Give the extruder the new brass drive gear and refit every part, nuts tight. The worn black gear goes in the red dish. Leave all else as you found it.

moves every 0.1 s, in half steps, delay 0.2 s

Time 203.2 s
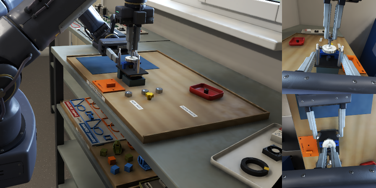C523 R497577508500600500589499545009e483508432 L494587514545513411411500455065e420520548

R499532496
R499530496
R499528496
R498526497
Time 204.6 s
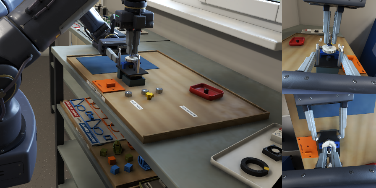C523 R497579508500600500589500545009e483509432 L494587514545513411411500455065e420520548

R457462437500582500507
R444496419502602499500
R442542416500608500500e471452437
R457580437500606503500
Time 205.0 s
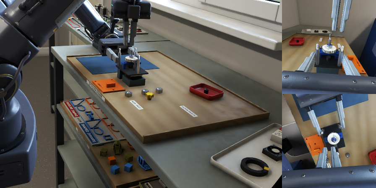C523 R493572502500600500599500516009e479501425 L494587514544513411411500455065e420520548

R473598460500608500500
R486588481500608500500
R494562492500600500500
R498532497501564502500
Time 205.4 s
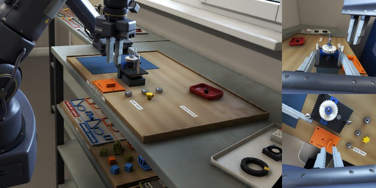C523 R483586489500600500581500442016e474494418 L494587514545513411411500455065e420520548

R499510498500524500500
hold
hold
R499512498
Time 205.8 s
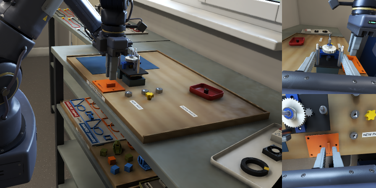C523 R483595488500600500544500410016e472494422 L494587514545513411411500455065e420520548

R499524498
R500528497
R500524497
R499516498
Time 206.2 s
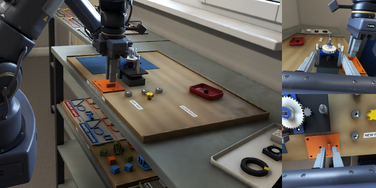C523 R483597488500600500545500410016e472495423 L494587514545513411411500455065e420520548

hold
R499500498
R499500498500500500484
hold
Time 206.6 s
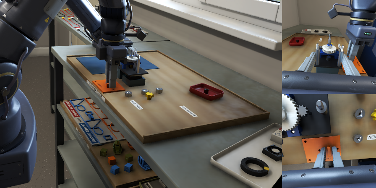C523 R483601488500600500545500410016e473497425 L494587514545513411411500455065e420520548

hold
R500498497
hold
hold
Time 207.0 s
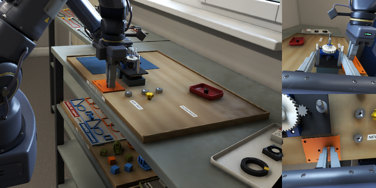C523 R483601488500600500545500410007e473497425 L494587514545513411411500455065e420520548

hold
R499484498
R499470498
R499456498
R499446498
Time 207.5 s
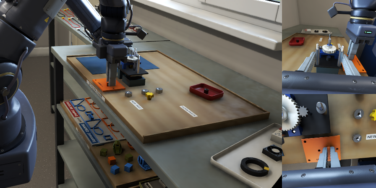C523 R483599488500600500545500410007e473496425 L494587514545513411411500455065e420520548

R500432500
R503420500
R508398504
R515384511
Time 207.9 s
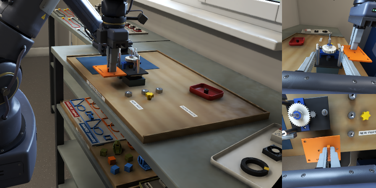C523 R483587488500600500545500410007e470493420 L494587514545513411411500455065e420520548

R534392530
R553416546500498500500
R565478552e533540555
R565536552
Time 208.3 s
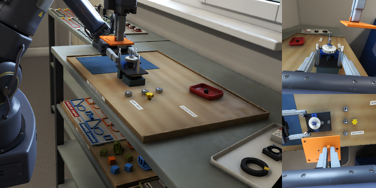C523 R488564493500600500545500411007e467490418 L494587514545513411411500455065e420520548

R545562534
R522556516
R507534503
hold
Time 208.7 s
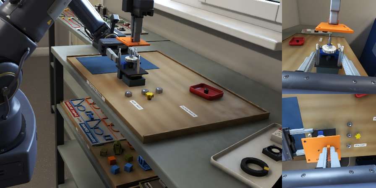C523 R500570502500600499545499411007e474499429 L494587514545513411411500455065e420520548

hold
hold
R499506498
R500514500
R502514499
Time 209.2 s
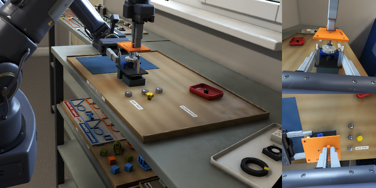C523 R500573502500600500545500411007e475500430 L494587514545513411411500455065e420520548

R500510497
R498508497
R499510498
R499512498
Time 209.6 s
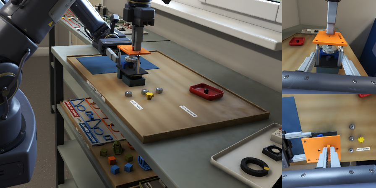C523 R500576503500600500545500411007e475501430 L494587514545513411411500455065e420520548

R500514497
R500512497
R500508497
R499504498
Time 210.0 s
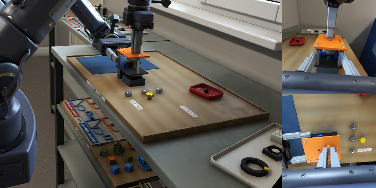C523 R500579503500600500545500411007e476501430 L494587514545513411411500455065e420520548

hold
hold
R499500498500500500510
R499500498500500500509
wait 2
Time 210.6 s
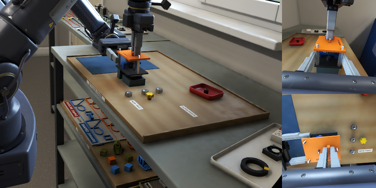C523 R500580503500600500545500411008e476502431 L494587514545513411411500455065e420520548

R500496497
R500490497
R500480497
R498474497
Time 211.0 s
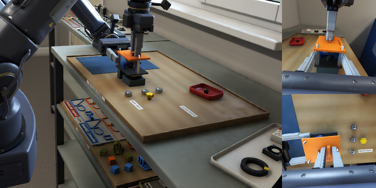C523 R500580503500600499545500411016e476502431 L494587514545513411411500455065e420520548

R505466479500478500500
R520462446502436499500
R532484418501406502511
R535528408500396500500
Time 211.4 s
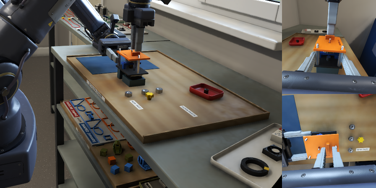C523 R501575501500600499551499414016e475500429 L494587514545513411411500455065e420520548

R529570424500394500500
R519596447500392500500
R508594474500394500500e548540485
R502574489500394500500e545542494
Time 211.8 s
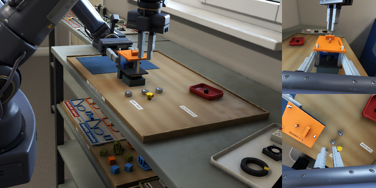C523 R508579484500600500595500470017e481498413 L494587514544513411411500455065e420520548

R501546494500416500500e532532497
R499518498500458500500
hold
R499498498
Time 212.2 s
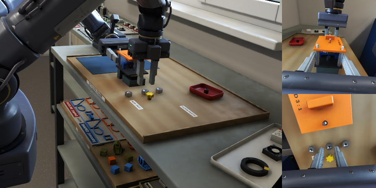C523 R509596481500600500591500541027e490506411 L494587514544513411411500455065e420520548

hold
R500504497
R499516498
R499524498
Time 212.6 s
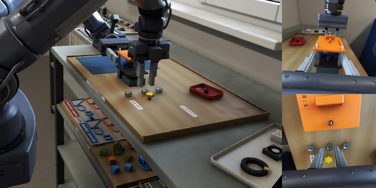C523 R509596481500600500589500545027e490506411 L494587514544513411411500455065e420520548

R499524498
R499518498
hold
R500502497
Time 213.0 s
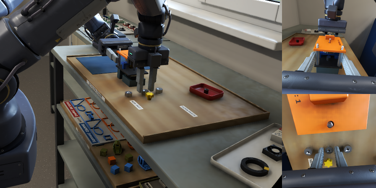C523 R509601481500600500589500545027e491508412 L494587514544513411411500455065e420520548

R500500497502500499473
hold
hold
hold
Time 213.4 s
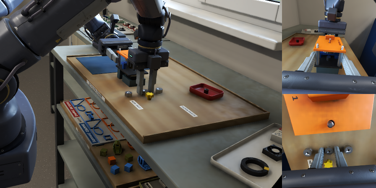C523 R509602481500600500589500545027e492508412 L494587514544513411411500455065e420520548

hold
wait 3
R499492498
R499486498
R500478500
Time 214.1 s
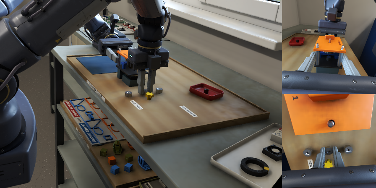C523 R509602481500600501589500545019e492508412 L494587514544513411411500455065e420520548

R498470501500492500500
R497448502500454500500
R493426507500412500500
R482408523500394500500
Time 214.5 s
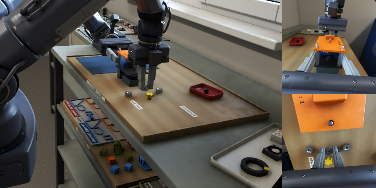C523 R509596481500600500586500551019e490506410 L494587514544513411411500455065e420520548

R468396545499388498500
R450410571499386498500
R437438587500386500500
R433472595500388500500e498536586
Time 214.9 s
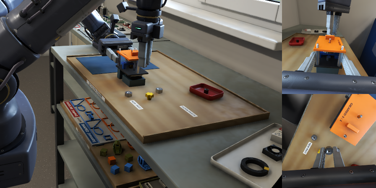C523 R504576488500600500525500597019e489506414 L494587514544513411411500455065e420520548

R435494591500388500500e497544588
R450512571500390500500
R465520547501394502500
R484514522503434500500
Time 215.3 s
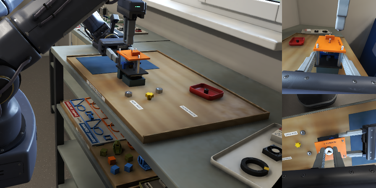C523 R492571506500600499454500589019e488511428 L494587514545513411411500455065e420520548

hold
hold
R500500497500500500500
hold
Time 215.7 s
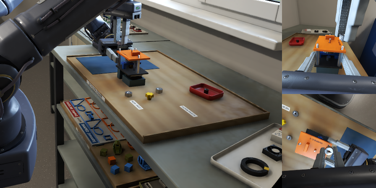C523 R487574513500600500417500555019e488516434 L494587514545513411411500455065e420520548

hold
R499506498
R499512498
R500514497
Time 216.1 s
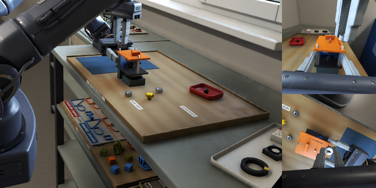C523 R487574513500600500417500555019e488516434 L494587514545513411411500455065e420520548

R499512496
R499510496
R499508498
R499506498
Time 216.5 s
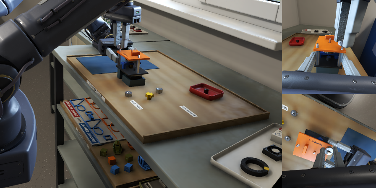C523 R487577513500600500417500555019e489517434 L494587514545513411411500455065e420520548

R499504498
hold
hold
R500500497500550500500
R500500497500600500500
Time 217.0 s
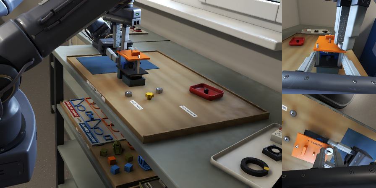C523 R487578513500600500417500555019e489517434 L494587514545513411411500455065e420520548

R499500498500620500500e487486502
R499500498500622500500
R499500498500620500500
R499500498500620500500
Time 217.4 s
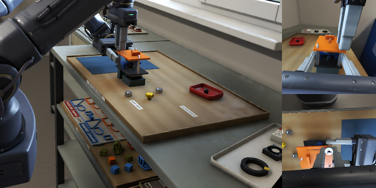C523 R487578512500600500461500592019e487515434 L494587514545513411411500455065e420520548

R500500500500620500500
R500500500500622500500e483488507
R500500500500622500500
R500500500500624500500
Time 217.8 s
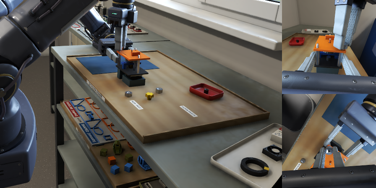C523 R487578512500600500547500588019e483510434 L494587514544513411411500455065e420520548

R500500500500622500500
R501500502500620500500
R501500502500622500500
R501500502499620498500e481492508
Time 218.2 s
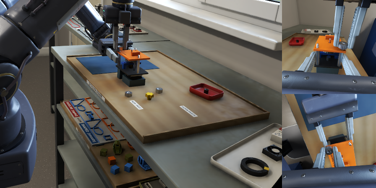C523 R487578512500600500598500518019e478507435 L494587514544513411411500455065e420520548

R501500502500622497500
R503500500502622499500
R503500500502622499500
R503500500500622497500
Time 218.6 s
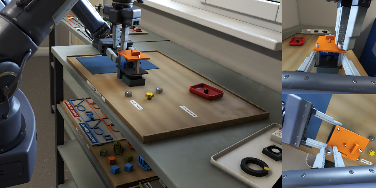C523 R487578512500600499575500434019e473504437 L494587514544513411411500455065e420520548

R503500500500622497500
R503500500500622497500
R503500498500620500500
R503500498500624500500
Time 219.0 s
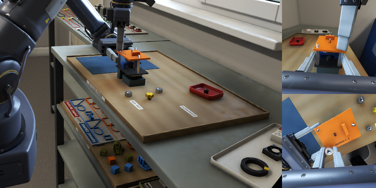C523 R487578513499600500495500400019e467501439 L494587514544513411411500455065e420520548

R503500498499622498500
R503500498499620498500e477498512
R502500499499620498500
R500500497499614498510
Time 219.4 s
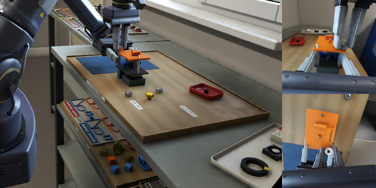C523 R487578513499600500413499451019e460499442 L494587514545513412411500455065e420520548

R500500497499572498507
R500500497500526500500
hold
hold
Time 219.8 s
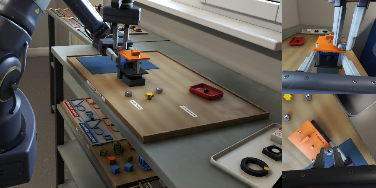C523 R487579513500600500401500514029e456499444 L494587514545513412411500455065e420520548

hold
hold
hold
R498498497500450500500
R499498496502400499500
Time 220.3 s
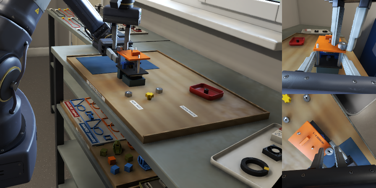C523 R487579513499600500401499514026e456499444 L494587514545513412411500455065e420520548

R499498496502380499500
R499496498500380500500
R499496498500380500500
R500498497500376500500
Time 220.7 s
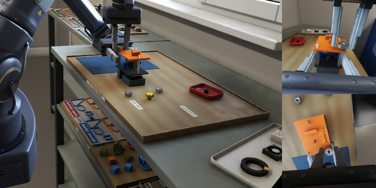C523 R487579512500600500414500449026e461499441 L494587514545513412411500455065e420520548

R499500496500378500500
R499500498500380500500e535514490
R499498498500378500500
R500498497500376500500
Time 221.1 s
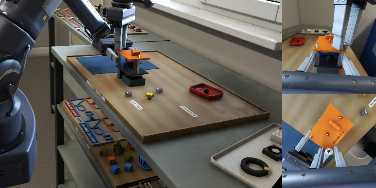C523 R487578512500600500476500403026e466500439 L494587514545513412411500455065e420520548

R498498497500380500500
R499500498500378500500
R499500498500380500500
R500500497500380500500
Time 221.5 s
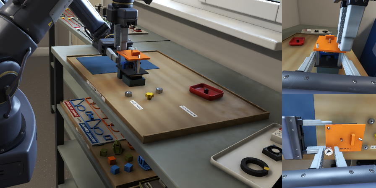C523 R487578512500600500562500421026e472503437 L494587514545513412411500455065e420520548

R499498496500378500500
R499498498500378500500
R499498498500380500500e526522496
R500500497500380500500
